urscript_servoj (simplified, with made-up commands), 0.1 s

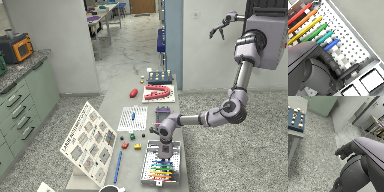R joints 2 81 92 80 -56 2, 489 -630 332, 0 0 -100, 100 0 0, 96, tips 15 -12 123, 26 105 124, 5 106 125, -16 106 122, -40 102 103. L joints -18 54 85 58 -63 110, 331 579 24, 34 -57 -75, 27 -71 65, 7, tips 14 -35 125, 21 -57 125, 5 -55 125, -12 -43 56, -28 -41 51. Torso joints 786. Base. Camera -191 1368 946, 53 -68 -50, -81 -58 -8
right: servoj([0.0402, 1.4156, 1.6050, 1.3926, -0.9709, 0.0408])
right: rq_move(0)
right: set_thumb([0.015, -0.012, 0.123])
right: set_index([0.026, 0.105, 0.124])
right: set_middle([0.005, 0.106, 0.125])
right: set_ring([-0.016, 0.106, 0.122])
right: set_little([-0.040, 0.102, 0.103])
left: servoj([-0.3190, 0.9436, 1.4903, 1.0057, -1.1030, 1.9239])
left: rq_move(238)
left: set_thumb([0.014, -0.035, 0.125])
left: set_index([0.021, -0.057, 0.125])
left: set_middle([0.005, -0.055, 0.125])
left: set_ring([-0.012, -0.043, 0.056])
left: set_little([-0.028, -0.041, 0.051])
set_torso([0.786])
set_base([0.000, 0.000, 0.0000])

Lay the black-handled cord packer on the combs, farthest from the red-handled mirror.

right: servoj([0.0386, 1.4171, 1.6051, 1.3938, -0.9695, 0.0410])
left: servoj([-0.3279, 0.9547, 1.4963, 1.0151, -1.0986, 1.9277])
left: rq_move(233)
left: set_thumb([0.013, -0.034, 0.125])
left: set_index([0.021, -0.057, 0.124])
left: set_middle([0.005, -0.056, 0.125])
